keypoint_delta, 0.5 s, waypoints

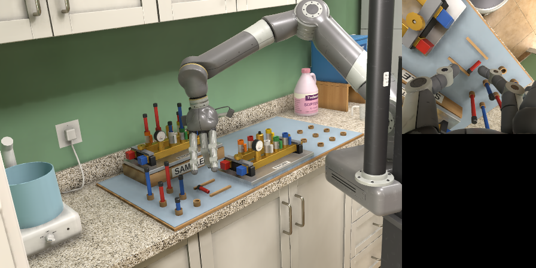R -15 503 1274, 10 99 -4, -14 -3 -99, 35, tips 0 -31 176, 30 125 156, 0 28 178, -30 125 157. Camera 1502, -3 31 95, 100 9 0

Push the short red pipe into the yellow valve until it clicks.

R484505479465499520544500529t500500500i500500500m500501500r500499501
